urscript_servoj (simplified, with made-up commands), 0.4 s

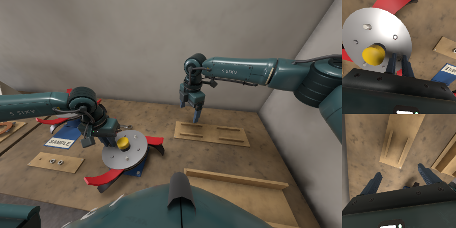R joints 98 18 -100 80 -81 83 -58, 511 -51 166, 0 0 -100, -87 -49 0, 98. L joints 100 66 -110 126 -93 79 62, 359 260 120, 0 0 -100, -4 100 0, 16. Torso joints 442. Base. Camera 112 5 525, 73 4 -68, 6 -100 0
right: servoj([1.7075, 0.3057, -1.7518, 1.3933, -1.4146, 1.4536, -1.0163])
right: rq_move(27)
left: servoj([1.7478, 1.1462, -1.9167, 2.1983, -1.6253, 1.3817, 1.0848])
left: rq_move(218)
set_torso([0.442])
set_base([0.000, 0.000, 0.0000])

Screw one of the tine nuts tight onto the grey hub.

right: servoj([1.7017, 0.3056, -1.7553, 1.3932, -1.4189, 1.4468, -1.0160])
left: servoj([1.7313, 1.1442, -1.9128, 2.1999, -1.6431, 1.3783, 0.1978])
left: rq_move(234)
set_torso([0.446])
